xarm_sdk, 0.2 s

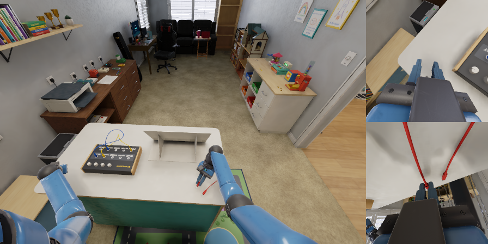R 480 -70 47, -42 35 -84, -56 -82 -7, 10. L 467 746 131, 43 56 -71, 51 -80 -32, 30. Base. Camera 93 5 887, 74 4 -67, 6 -100 0
right.set_servo_cartesian([480.2, -70.1, 47.1, -175.4, 32.9, -31.8])
right.set_gripper_position(93)
left.set_servo_cartesian([466.8, 746.3, 131.1, -155.6, -38.7, 16.5])
left.set_gripper_position(269)
base.move(0.0, 0.0, 0.0)

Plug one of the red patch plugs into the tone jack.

right.set_servo_cartesian([482.4, -64.3, 55.6, -172.6, 26.1, -25.4])
right.set_gripper_position(0)
left.set_servo_cartesian([466.6, 746.2, 131.1, -155.6, -38.7, 16.5])
base.move(-0.2, -0.1, 0.0)
